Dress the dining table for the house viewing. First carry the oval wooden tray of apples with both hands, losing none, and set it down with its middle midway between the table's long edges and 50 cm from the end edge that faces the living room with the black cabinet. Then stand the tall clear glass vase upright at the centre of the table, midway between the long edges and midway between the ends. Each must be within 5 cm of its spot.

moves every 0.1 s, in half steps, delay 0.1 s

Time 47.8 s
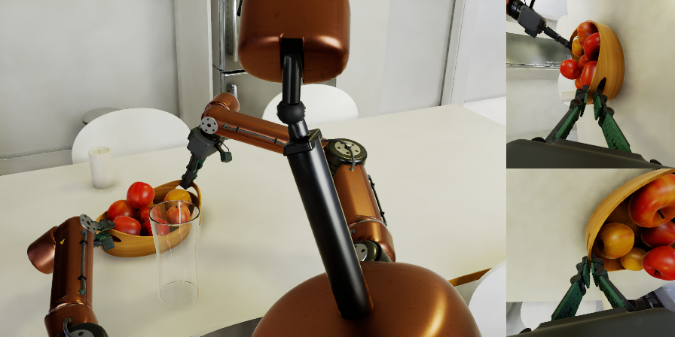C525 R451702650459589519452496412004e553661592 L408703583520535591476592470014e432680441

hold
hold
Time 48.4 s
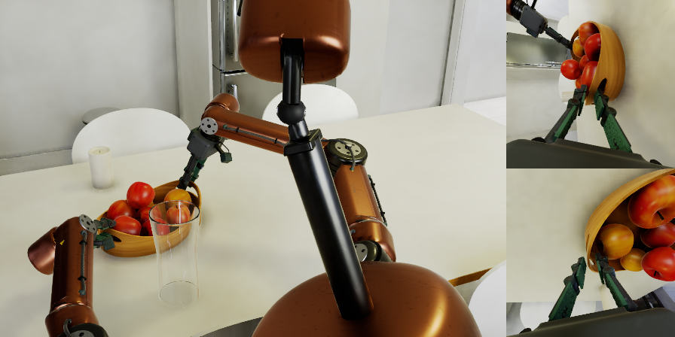C525 R451702650459589518452496412024e553661592 L408702583520534592477593470021e432681441

R502456496500498502500 L492484463
R502426478500492504500 L486474439e455484428
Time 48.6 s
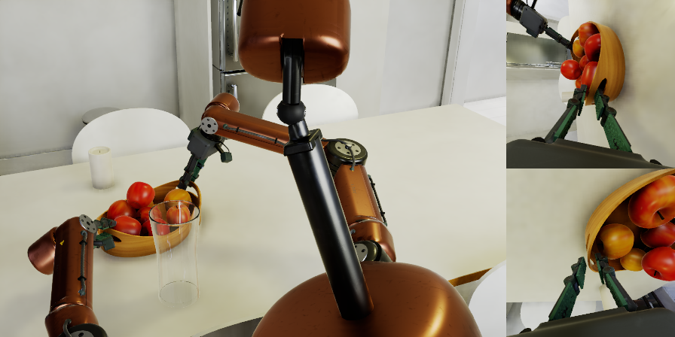C525 R451701650459589518452496412024e553661592 L408702583520535592477593470021e432681440

R505406455501482508500 L487466427e452478418
R509402427501472510500 L487464429e458476422
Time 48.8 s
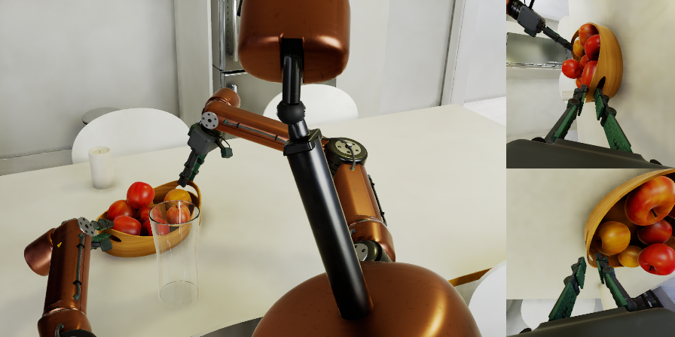C525 R451697649458589518453496412024e553660591 L407701579520535592477593470021e429680435

R512410404499466514540 L490464437e467480435
R513422390499462514540 L490466445498502500500e476484444
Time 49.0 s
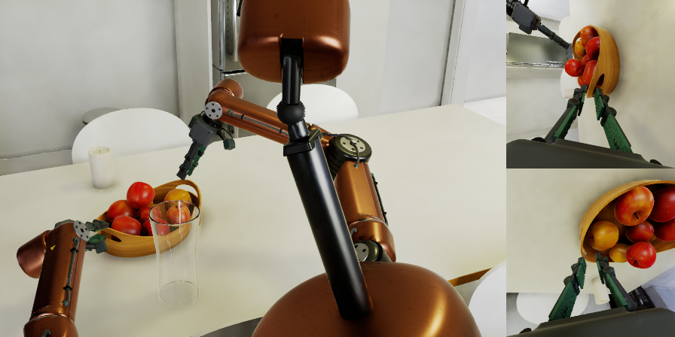C525 R452688645455588516459495409024e556657591 L405698573520534592477593470021e424678428

R512430382499462514540 L491466447e479484448
R514434378499460514540 L491464449e481482450
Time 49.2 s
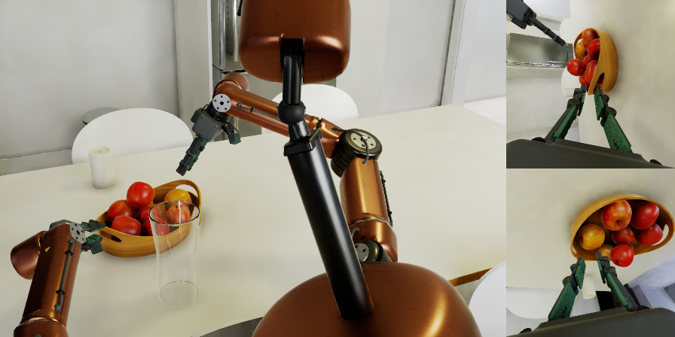C525 R453682636450586511469494405031e562654590 L405695568520535592477593470021e422676423

R514438376499460514540 L489464447
R513442374498462516540 L489466449
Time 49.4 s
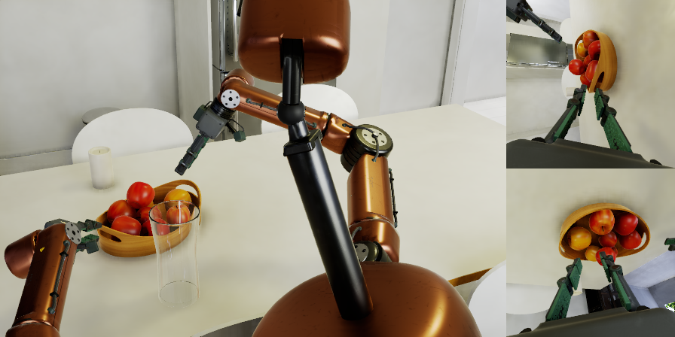C525 R453678629446584507477493403043e567650588 L404693565520535591477592470021e420675419

R513446372498462516540 L489466451
R515452370497462514540 L491468453
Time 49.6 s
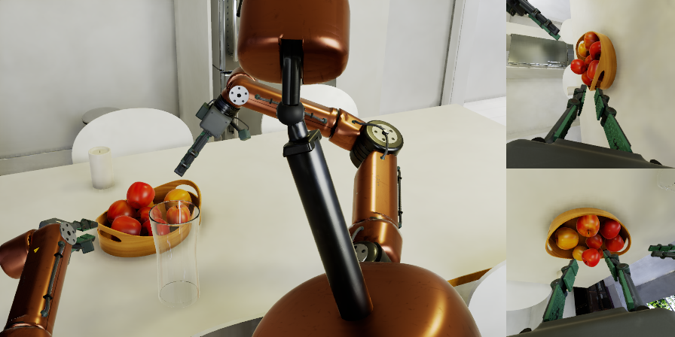C525 R455671616442581500490493401065e573647586 L403690560520535591476592470021e419674415

R517456368499460514540 L492470457500500502500
R517460368499460514540 L494478464
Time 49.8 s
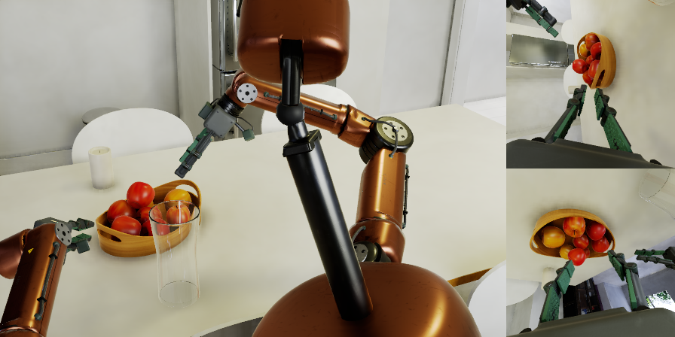C525 R456667606438578493501493400083e577644584 L402687556520535591476592470021e418672411

R517464368499462514540 L495484474
R518470365497462514537
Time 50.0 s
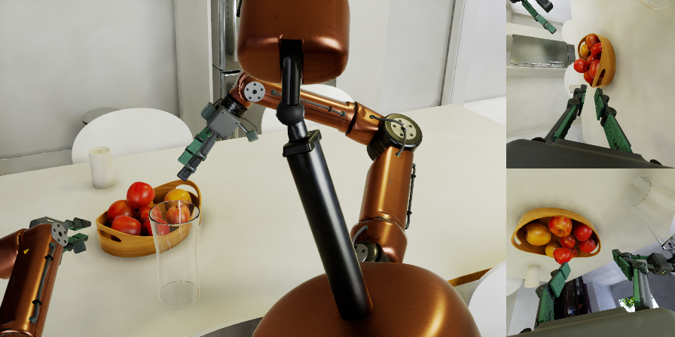C525 R457664595436576487512493401101e581642582 L401685552520535591476592470021e417671408

R518474365498460516500
R520480365498458516500
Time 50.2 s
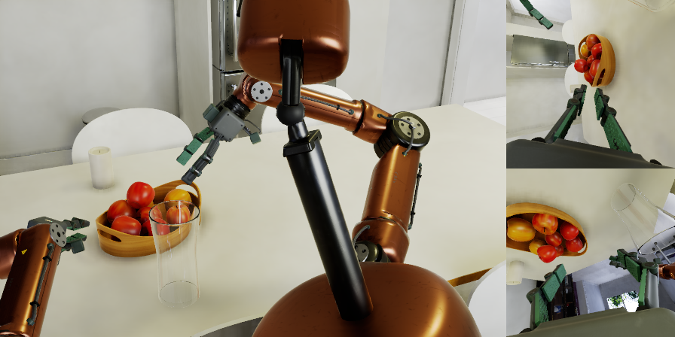C525 R458661584435573480523494403119e585640580 L401684551520535591476592470021e417671406

R522484365498458516500
R523492369498460516500
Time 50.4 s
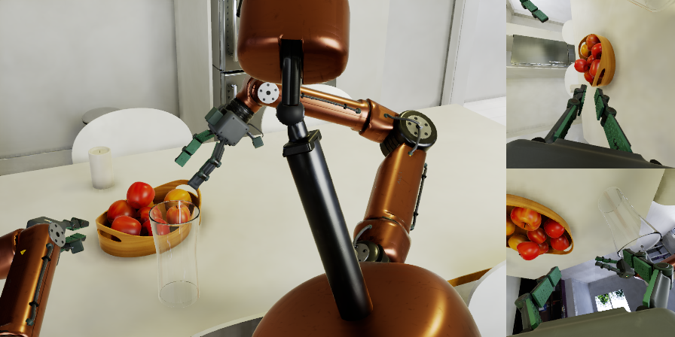C525 R460660573434570473534496406136e588638578 L401684551520535591476592470021e417671406

R524498377499462514500
R520502401499468512500
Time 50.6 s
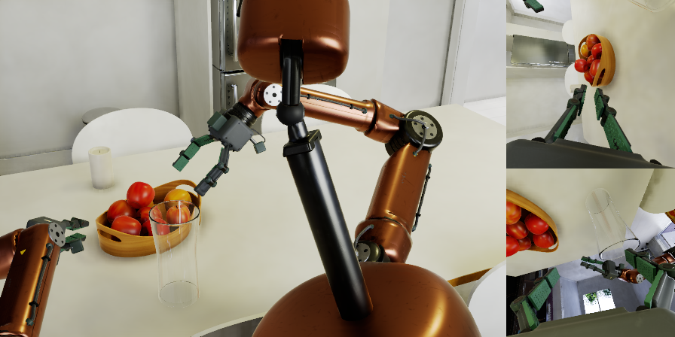C525 R461659562435567465545497411138e590638576 L401684551520535591476592470021e417671406

R515504430499476508500
R508502461
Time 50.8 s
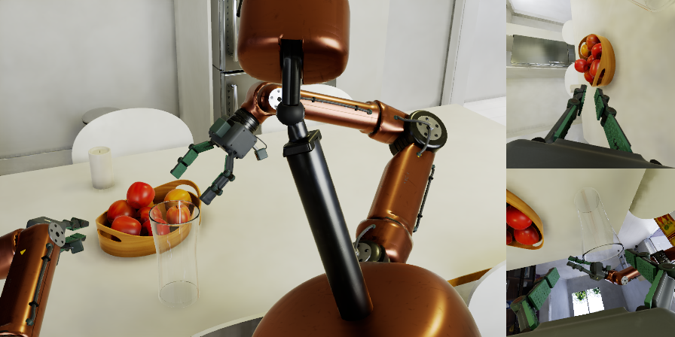C525 R463659555435566461551499414138e592637575 L401684551520535591476592470021e417671406

hold
hold
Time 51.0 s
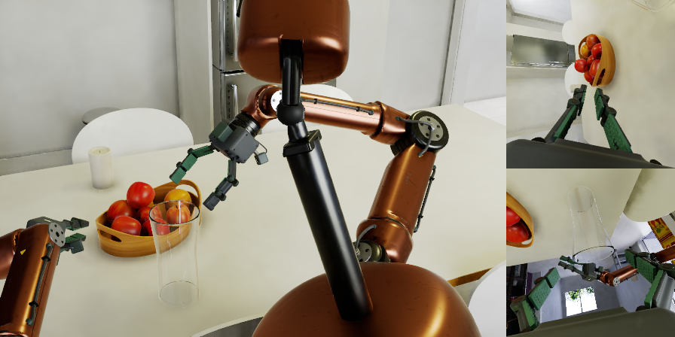C525 R464659549437564456557500418138e593638575 L401684551520535591476592470021e417671406

hold
hold
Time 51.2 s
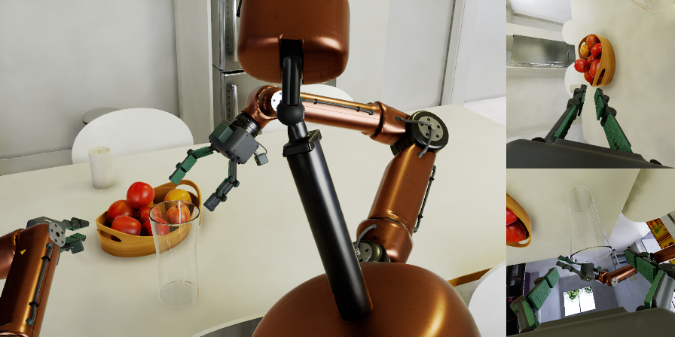C525 R464659548437564455558500419138e592638575 L401684551520535591476592470021e417671406

hold
R500504498
R493522491
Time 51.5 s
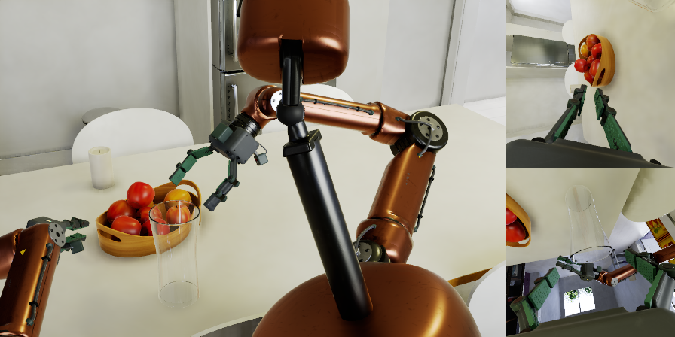C525 R464659548437564455558500419138e592638575 L401684551520535591476592470021e417671406

R482546484
R473568475
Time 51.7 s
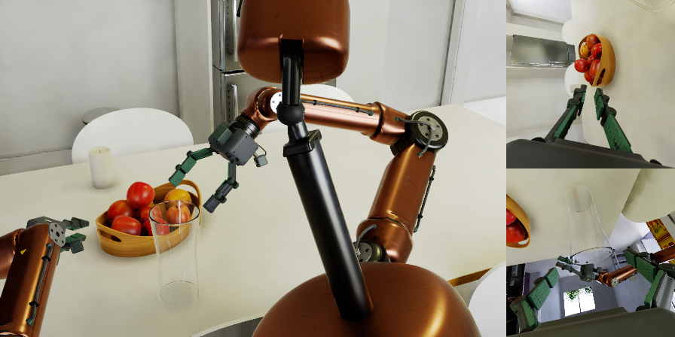C525 R464661548437564455558500419138e592638575 L401684551520535591476592470021e417671406

R467582469
R465586467
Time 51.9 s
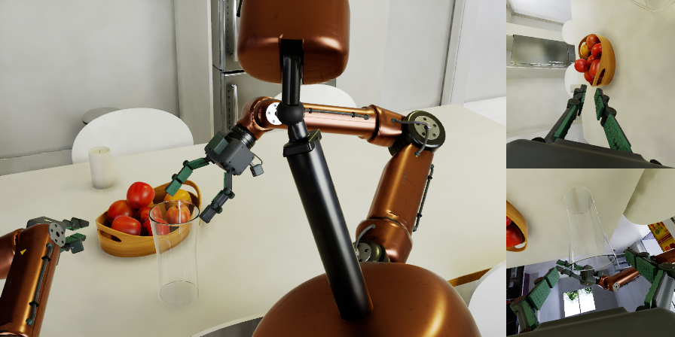C525 R461667546437564455558500419138e591638576 L401684551520535591476592469021e417671406

R467584471
R474566479
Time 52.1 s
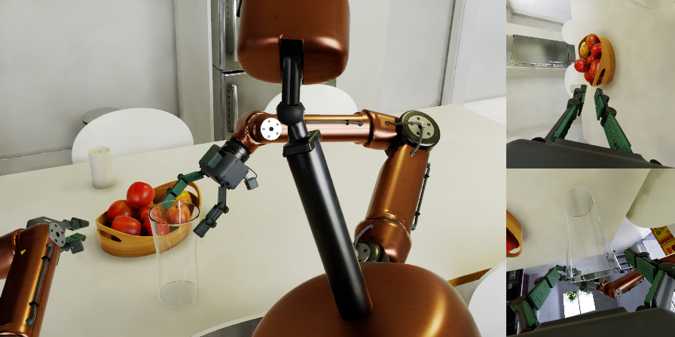C525 R458674543437564455558500419138e589638577 L401684551520535591476592470021e417671406

R482546484
R491524491
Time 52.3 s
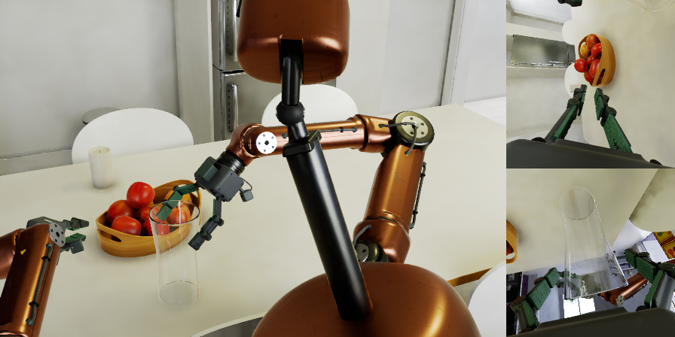C525 R456680541437564455558500419138e586639579 L401684551520536591476592469021e417671406

hold
R500504498
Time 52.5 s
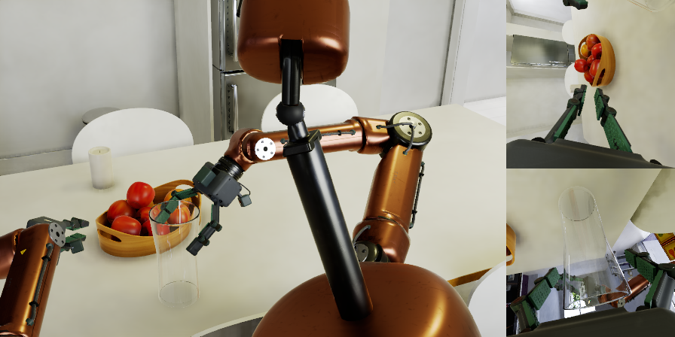C525 R455682541437564455558500419138e585640579 L401684551520535591476592470021e417671406

R502500500500500500460
R502500500500500500460
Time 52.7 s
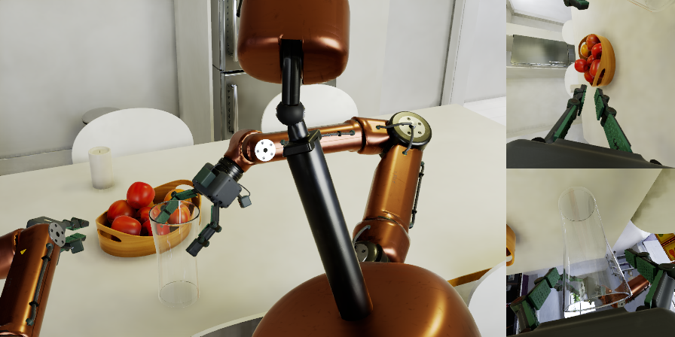C525 R455682541437564455558500419138e585640579 L401684551520535591476592470021e417671406

R500498500500500500460
R500498500500500500460
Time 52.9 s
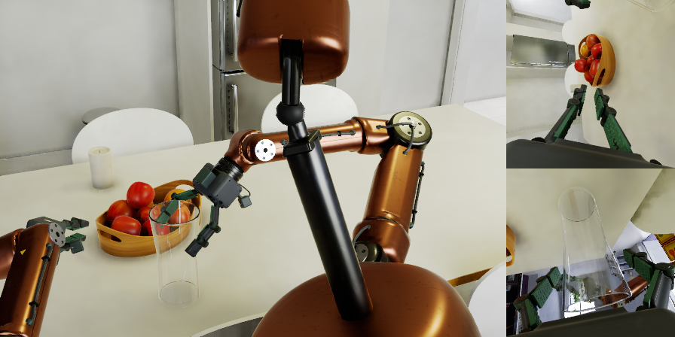C525 R455682541437564455558500419130e585640579 L401684551520535591476592470021e417671406

R500498498500500500460
R502500498500500500460
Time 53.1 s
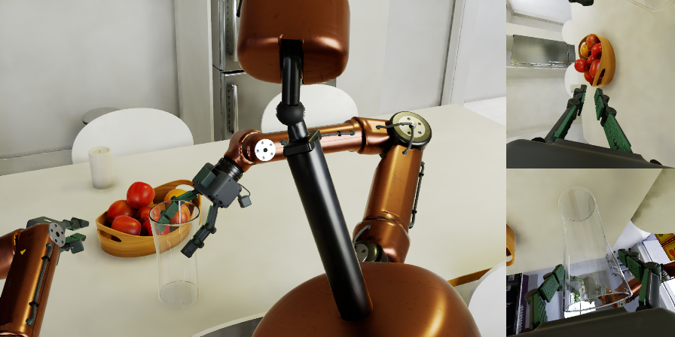C525 R455682541437564455558500419113e585640579 L401684551520535591476592470021e417671406

R502500498500500500461
hold
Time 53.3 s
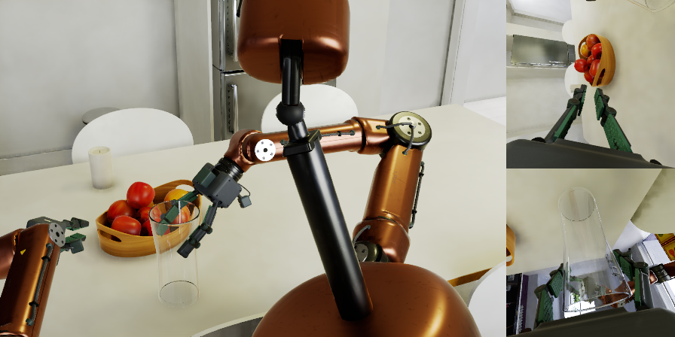C525 R455682541437564455558500419097e585640579 L401684551520535591476592470021e417671406

hold
hold
